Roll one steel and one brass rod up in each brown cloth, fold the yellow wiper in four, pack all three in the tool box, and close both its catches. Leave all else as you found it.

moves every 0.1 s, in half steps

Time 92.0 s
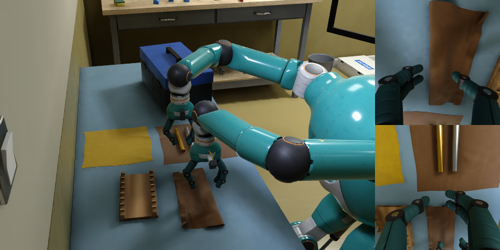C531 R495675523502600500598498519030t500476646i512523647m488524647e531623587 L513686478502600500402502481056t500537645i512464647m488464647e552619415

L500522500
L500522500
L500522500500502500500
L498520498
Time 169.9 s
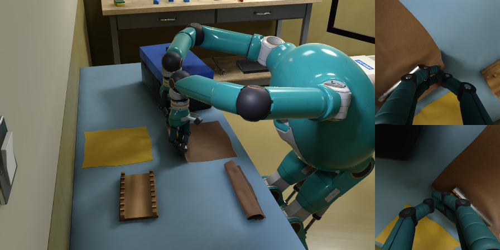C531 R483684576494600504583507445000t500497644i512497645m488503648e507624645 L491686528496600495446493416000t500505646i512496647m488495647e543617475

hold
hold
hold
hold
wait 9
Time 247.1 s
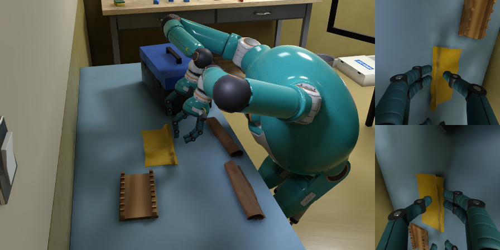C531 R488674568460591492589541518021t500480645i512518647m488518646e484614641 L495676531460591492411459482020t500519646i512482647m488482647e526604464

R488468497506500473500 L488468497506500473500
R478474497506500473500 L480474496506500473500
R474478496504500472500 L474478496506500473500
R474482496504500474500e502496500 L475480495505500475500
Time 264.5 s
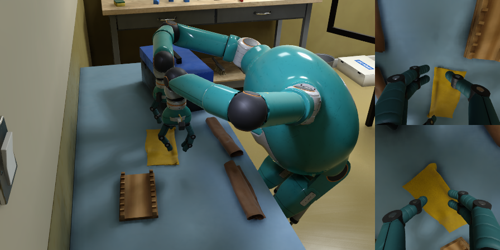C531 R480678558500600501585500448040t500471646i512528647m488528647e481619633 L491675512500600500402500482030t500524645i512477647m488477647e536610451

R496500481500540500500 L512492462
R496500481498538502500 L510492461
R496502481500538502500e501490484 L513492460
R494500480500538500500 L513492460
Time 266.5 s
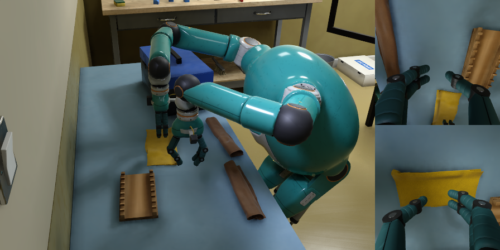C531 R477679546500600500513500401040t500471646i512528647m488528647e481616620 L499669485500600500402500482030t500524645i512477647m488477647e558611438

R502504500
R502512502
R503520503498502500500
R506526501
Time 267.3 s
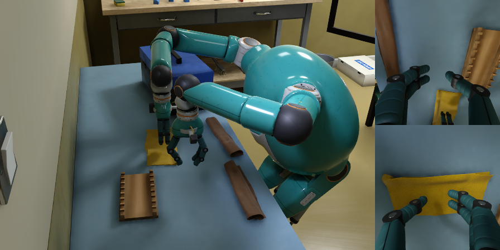C531 R478687546500600499511499401040t500471646i512528647m488528647e480620621 L499669485500600500402500482030t500524645i512477647m488477647e558611438

R504526501e498510500
R502524500e500502502
R502516500e498506498
R502510500e498508498
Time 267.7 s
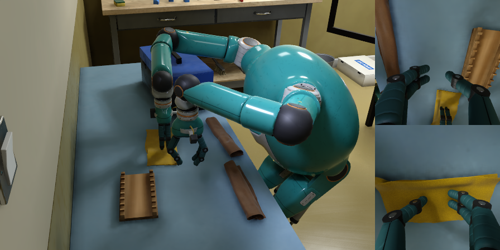C531 R479692546500600498511498401040t500471646i512528647m488528647e480622621 L499669485500600500402500482030t500524645i512477647m488477647e558611438

R500506500e500504500
hold
hold
hold
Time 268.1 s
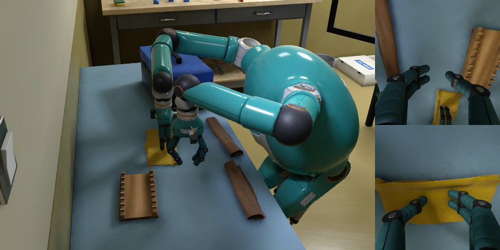C531 R479692546500600498511498401040t500471646i512528647m488528647e480622621 L499669485500600500402500482030t500524645i512477647m488477647e558611438

Rt500504500i500495500m500494500
Rt500505500i500494500
Rt500505500m500494500
Rt500506500i500494500m500493500
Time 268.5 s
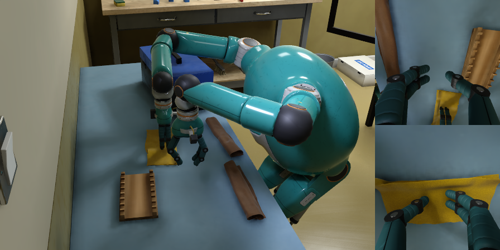C531 R479692546500600498511498401032t500474646i512523647m488523647e480622621 L499669485500600500402500482030t500524645i512477647m488477647e558611438

Rt500506500i500494500m500493500
Ri500494500m500493500
Rt500506500i500494500m500493500
Rt500506500i500494500m500493500
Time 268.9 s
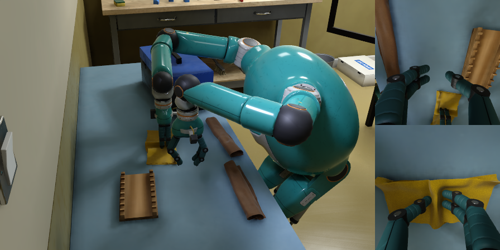C531 R479692546500600498511498401018t500481646i512516647m488515647e480622621 L499669485500600500402500482030t500524645i512477647m488477647e558611438

Ri500494499m500493499
Rt500506500i500494500m500493499
Rt500506500i500494500m500493500
Rt500506500i500495500m500494500
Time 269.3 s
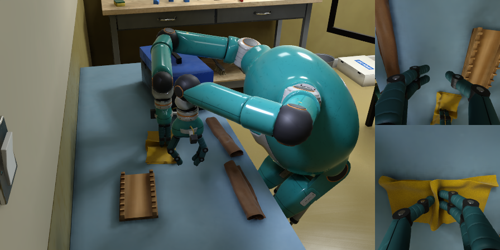C531 R479692546500600498511498401005t500487646i512510647m488508647e480622621 L499669485500600500402500482030t500524645i512477647m488477647e558611438

Rt500506500i500494500m500494500
Rt500506499i500494499m500493499
Rt500502499i500494499
Ri500493499
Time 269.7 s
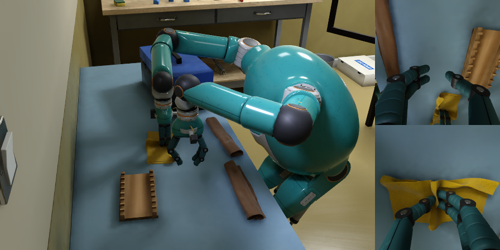C531 R479692546500600498511498401000t500488646i512506647m488505648e480622621 L499669485500600500402500482030t500524645i512477647m488477647e558611438

Rt500507497i500495498m500494497
Rt500516493i500490495m500489494
Rt500523489i500485491m500483491
Rt500524487i500483491m500481490
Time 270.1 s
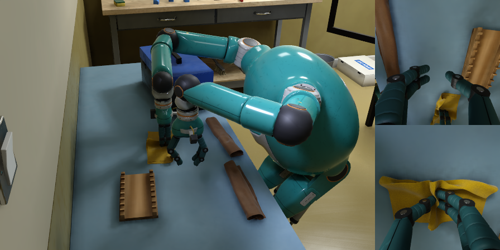C531 R479692546500600498511497401000t500489646i512505647m488505647e480622621 L499669485500600500402500482030t500524645i512477647m488477647e558611438

Rm500481490
Rt500523488
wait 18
R500500500
R500496500
R500490500
R500484500
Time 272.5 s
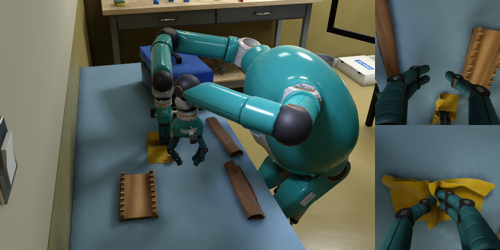C531 R479691546500600498511498401000t500490646i512505647m488505647e480622621 L499669485500600500402500482030t500524645i512477647m488477647e558611438

R500480500
R500476500
R500472500
R500470500
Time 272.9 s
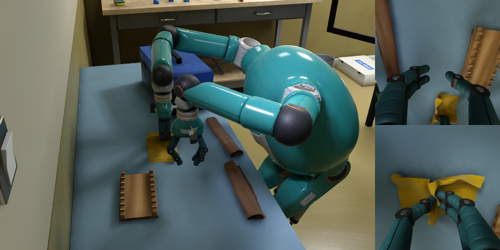C531 R479686546500600498511498401000t500490646i512505647m488505647e480620622 L499669485500600500402500482030t500524645i512477647m488477647e558611438

R498468500
R498470500502502500500
R498470500
R498470500502500500500
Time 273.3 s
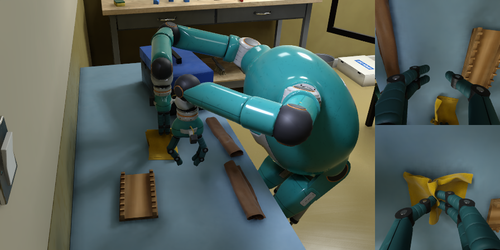C531 R479679546500600498511498401000t500490646i512505647m488505647e481617622 L499669485500600500402500482030t500524645i512477647m488477647e558611438

R498468500e507476497
R498470500502500498500e507476495
R498470500e505484497
R498472500
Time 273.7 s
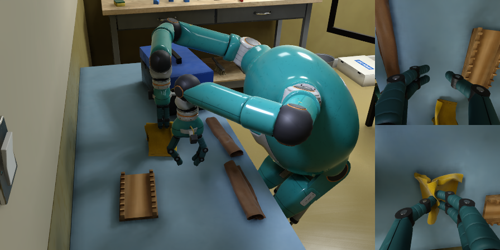C531 R479672546501600500511500401000t500490646i512505647m488505647e482613621 L499669485500600500402500482030t500524645i512477647m488477647e558611438

R494470499
R494470499
R494472499
R494476499
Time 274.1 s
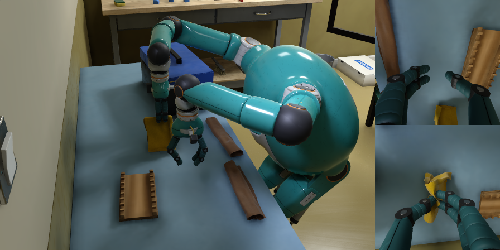C531 R477666546501600500511500401000t500490646i512505647m488505647e483610621 L499669485500600500402500482030t500524645i512477647m488477647e558611438

R494478499
R496480499
R498486500
R498488502
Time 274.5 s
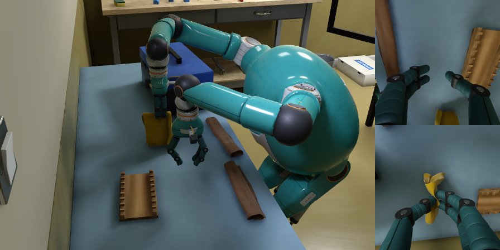C531 R476663546500600500511500401000t500490646i512505647m488505647e484609620 L499669485500600500402500482030t500524645i512477647m488477647e558611438

R498492502
R498494500
hold
hold
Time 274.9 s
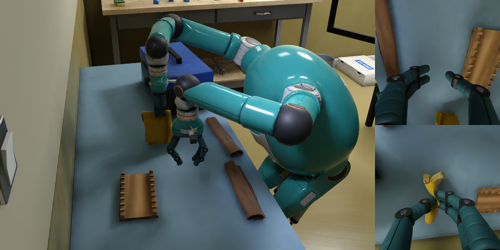C531 R476661546500600500511500401000t500490646i512505647m488505647e484608620 L499669485500600500402500482030t500524645i512477647m488477647e558611438

hold
hold
hold
hold
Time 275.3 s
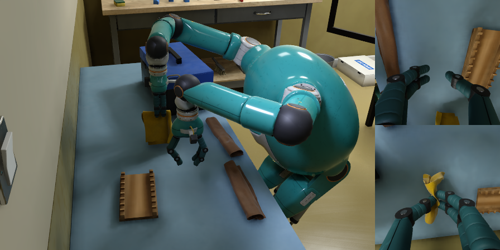C531 R476661546500600500511500401000t500490646i512505647m488505647e484608620 L499669485500600500402500482030t500524645i512477647m488477647e558611438

hold
hold
hold
hold
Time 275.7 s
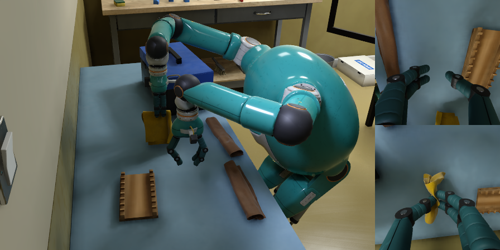C531 R476662546500600500511500401000t500490646i512505647m488505647e484608620 L499669485500600500402500482030t500524645i512477647m488477647e558611438

hold
hold
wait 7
R496500499502496500500
R494500501502494500500
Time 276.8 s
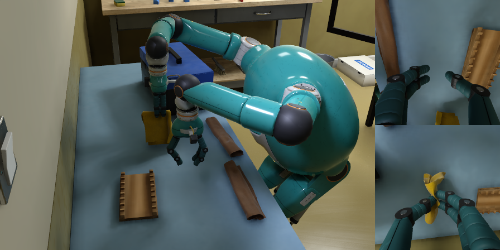C531 R476661546500600500512500401000t500490646i512505647m488505647e484608620 L499669485500600500402500482030t500524645i512477647m488477647e558611438

R492500500500490500500
R490498500500486502500
R486498499502482502500
R484498499502478500500
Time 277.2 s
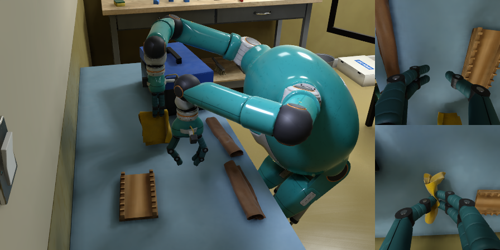C531 R473661546499600501521501402000t500490646i512505647m488505647e484609619 L499669485500600500402500482030t500524645i512477647m488477647e558611438

R480498500502472500500
R478496499503468503500e502498490
R476496499503466503500e503498488 Le500496502
R474496498503464503500e500502490
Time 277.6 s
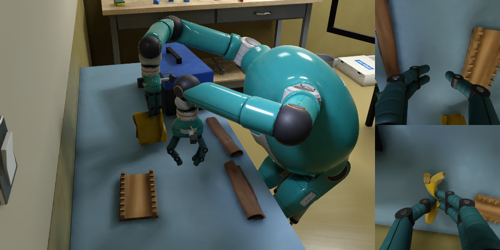C531 R469661546498600502540503408000t500490646i512505647m488505647e484609617 L499669485500600500402500482030t500524645i512477647m488477647e558611438

R471498500502464500500e498506489
R472498498502464500500e500502490
R472498498503464503500e500504490
R474496498503462503500e500504490
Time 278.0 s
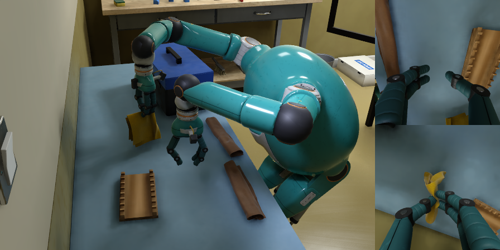C531 R463660545496600504565505425000t500490646i512505647m488505647e484610615 L499669485500600500402500482030t500524645i512477647m488477647e558610438

R473498500503462503500
R471498500503464505500
R470500498503464507500
R470500498503464507500
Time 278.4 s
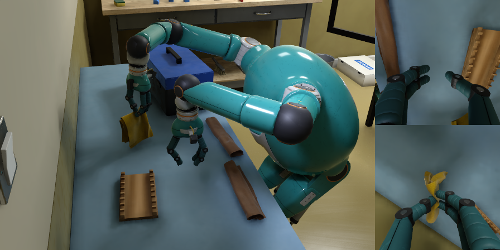C531 R456660545492600504583509445000t500490646i512504647m488505647e483611613 L499669485500600500402500482030t500524645i512477647m488477647e558610438

R470500498503464507500
R469502500500464508500
R471502500500464508500
R473502500503466507500
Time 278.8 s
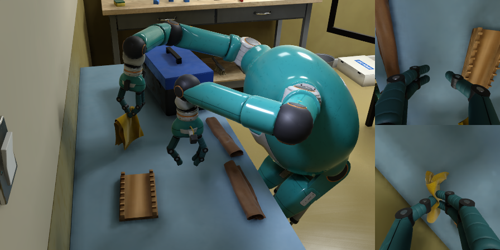C531 R450660545486599502594514470000t500490646i512504647m488505647e483613613 L499669485500600500402500482030t500524645i512477647m488477647e558610438

R474500498503470507500
R476500497501472506500
R478500497501474506500e501498504
R480502500501476506500e501494504
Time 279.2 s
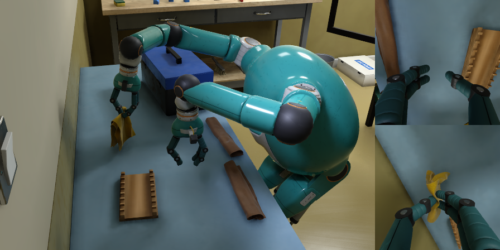C531 R444660544481598500598518491000t500490646i512504647m488505647e483613613 L499669485500600500402500482030t500524645i512477647m488477647e558610438

R482500500501478504500e500500502
R482500500501480504500e499504504
R484500499501482504500
R486500499501484504500
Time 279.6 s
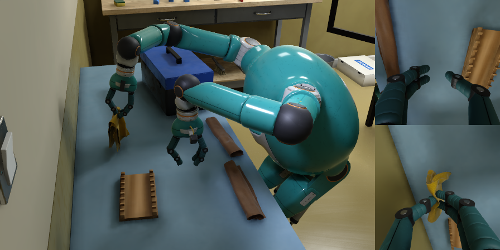C531 R440660544478598498597522506000t500490646i512504647m488505647e483613613 L499669485500600500402500482030t500524645i512477647m488477647e558611438

R488500499502486502500
R490502500500488502500
R492502500500490502500
R494500501500490502500
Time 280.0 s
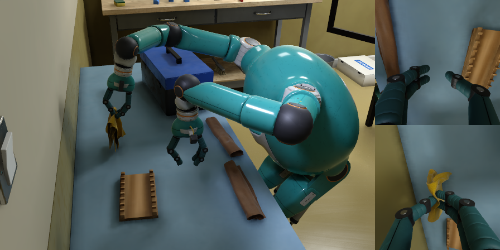C531 R438660544477597496596523515000t500490646i512504647m488505647e482614613 L499669485500600500402500482030t500524645i512477647m488477647e558611438

R494500499
R496500499502496502500
hold
R500500500500498500500
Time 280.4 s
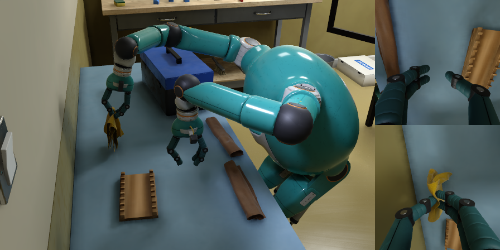C531 R437660544476597496595525519000t500490646i512504647m488505647e482614613 L499669485500600500402500482030t500524645i512477647m488477647e558611438

hold
hold
hold
hold
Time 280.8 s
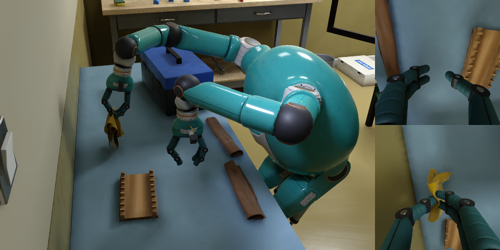C531 R437660544476597495595524519000t500490646i512504647m488505647e482614613 L499669485500600500402500482030t500524645i512477647m488477647e558611438

hold
hold
R502502500500500502500
R502504500499500504500
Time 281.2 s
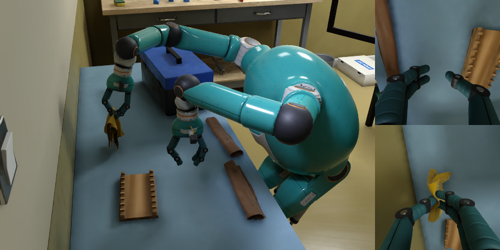C531 R438661544475597495595525519000t500490646i512504647m488505647e482614614 L499669485500600500402500482030t500524645i512477647m488477647e558611438

R503506503499500506500
R504508501499500506500
R504510501498500508500
R506512501498500510500
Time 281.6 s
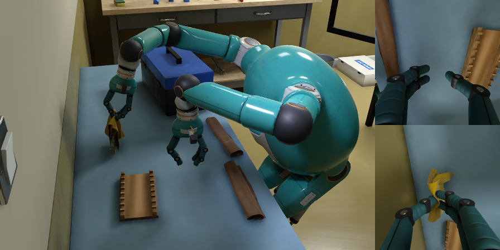C531 R438663544470595494593530519000t500490646i512504647m488505647e482615616 L499669485500600500402500482030t500524645i512477647m488477647e558611438

R506512501498500510500
R506514501497500512500
R508514502497500514500
R512516503497500514500
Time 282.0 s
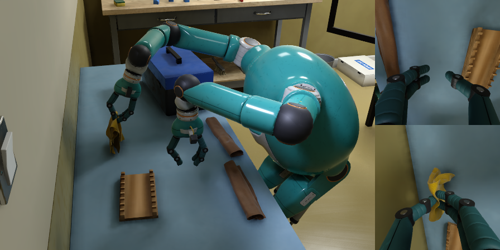C531 R439665544463592492591538518000t500490646i512504647m488505647e481616621 L499669485500600500402500482030t500524645i512477647m488477647e558611438

R516518503497500514500
R518518504497500514500
R522518503499500514500e501496515
R522518503499500514500e501496513
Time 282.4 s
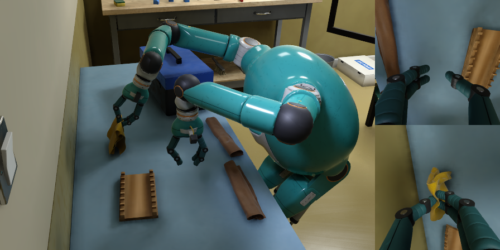C531 R444669545452587491586549517000t500490646i512504646m488505647e481616624 L499669485500600500402500482030t500524645i512477647m488477647e558610438

R522518505497500514500e501496513
R522518505497500514500e500502510
R522516503497500514500
R522520505497500514500
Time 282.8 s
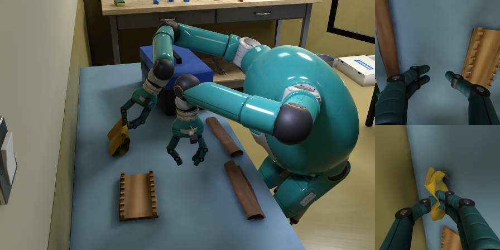C531 R448673546443581489580558516000t500490646i512504646m488504647e481616626 L499669485500600500402500482030t500524645i512477647m488477647e558611438

R522518505497500514500
R525516505497500514500
R528516504497500514500
R526516504497500514500
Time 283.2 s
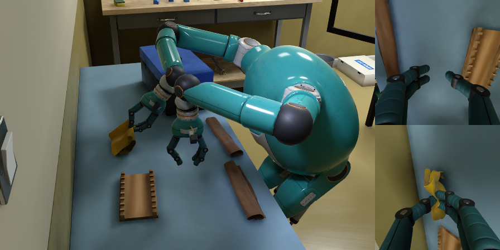C531 R453677547435575487573566514000t500490646i512504646m488504647e481617627 L499669485500600500402500482030t500524645i512477647m488477647e558611438

R526518504497500514500
R527518506499500514500
R529516506499500514500
R530514504497500514500
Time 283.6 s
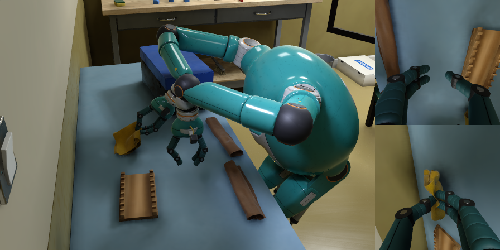C531 R459680548428567486566574513000t500490646i512504646m488504647e480620625 L499669485500600500402500482030t500524645i512477647m488477647e558611438

R528514504497500512500
R527514506498500510500
R527510506498500508500
R528508504499500506500
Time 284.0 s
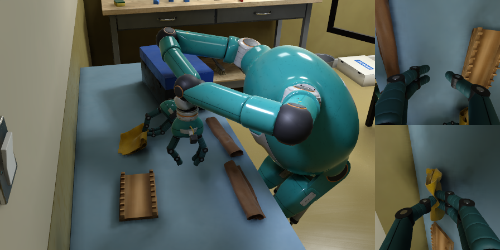C531 R465682549423562484561579512000t500490646i512504646m488504647e480622623 L499669485500600500402500482030t500524645i512477647m488477647e558611438

R524508503499500506500
R522508505501500504500
R520506504501500504500
R518504504499500504500
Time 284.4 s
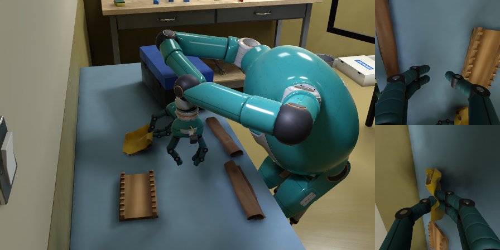C531 R469683550421559484558581512000t500490646i512504646m488504647e480624620 L499669485500600500402500482030t500524645i512477647m488477647e558611438

R514504503
R512504501500500502500
R510502502
R508502502500500502500
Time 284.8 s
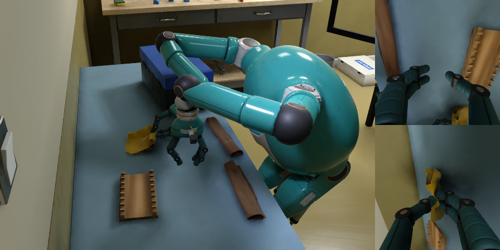C531 R472684551420558484557581511000t500490646i512504646m488504647e480625618 L499669485500600500402500482030t500524645i512477647m488477647e558611438

R504502501
R502502500
hold
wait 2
R506502501t500520490i500487493m500484492
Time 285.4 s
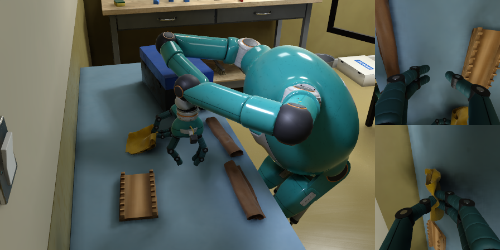C531 R472684551420558484557582511000t500490646i512504646m488504647e480625618 L499669485500600500402500482030t500524645i512477647m488477647e558611438

R510502502t500508495i500498497m500496496
R510504502t500495499i500510500m500510499
R510504502t500490500i500514501m500514500
R508502502t500488501i500515501m500515500
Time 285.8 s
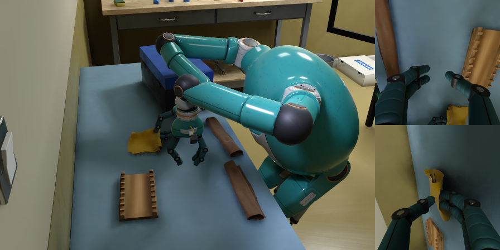C531 R474685551420558484557582511012t500484645i512514646m488514646e480626617 L499669485500600500402500482030t500524645i512477647m488477647e558611438

R508500500t500492501i500509501m500509501
R508498500t500498500i500503500m500503500
R508498502
hold
